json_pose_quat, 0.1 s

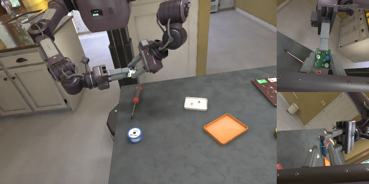R 566 150 185, -32 94 -8, 50 24 83, 27. L 562 179 190, -18 -79 -59, -80 -23 55, 39. Camera 1172 293 537, -79 -14 -59, -6 99 -16
{"right": {"position": [0.566, 0.150, 0.185], "rotation": [0.299, -0.093, -0.728, -0.610], "gripper": 0.027}, "left": {"position": [0.562, 0.179, 0.190], "rotation": [0.432, 0.775, -0.443, 0.132], "gripper": 0.039}}

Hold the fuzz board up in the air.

{"right": {"position": [0.566, 0.151, 0.185], "rotation": [0.298, -0.093, -0.728, -0.610], "gripper": 0.000}, "left": {"gripper": 0.029}}
